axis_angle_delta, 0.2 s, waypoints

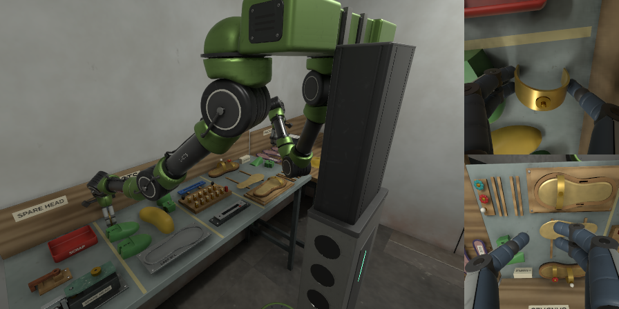R 429 -476 1072, 0 0 -100, -7 100 0, 32, tips 0 -25 145, 12 24 147, -12 24 147. L 755 367 851, 6 -1 -100, 98 -19 6, 63, tips 0 40 145, 12 -40 147, -12 -40 146. Base. Camera -261 584 1504, 66 -66 -37, -71 -70 -2

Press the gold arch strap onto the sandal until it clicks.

right thumb: 0.0 0.0 0.0; index: 0.0 0.0 0.0; middle: 0.0 0.0 0.0
left position: -0.1 0.0 1.4; gripper: 4.8; thumb: 0.0 -2.8 -0.7; index: 0.0 2.5 -0.5; middle: 0.0 2.4 -0.5
